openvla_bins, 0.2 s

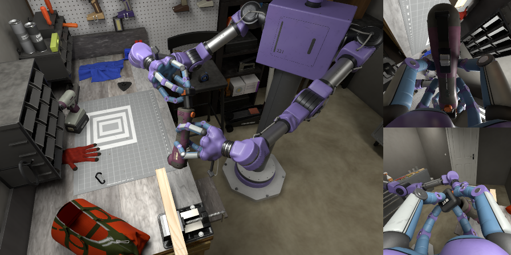R -24 -141 911, 71 60 -37, -47 80 39, 34, tips 0 -19 176, 35 0 178, 0 35 178, -34 0 178. L -32 32 938, -83 -22 52, -49 73 -47, 62, tips 0 42 176, 38 -7 176, 3 -40 177, -38 6 176. Camera 948, 1 -68 -74

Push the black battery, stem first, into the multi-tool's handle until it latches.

124 131 131 128 128 128 26 128 127 128 127 128 127 129 127 127 128 128 128 128 128 128 128 128 128 61 128 128 128 128 128 128 128 128 128 128 128 128
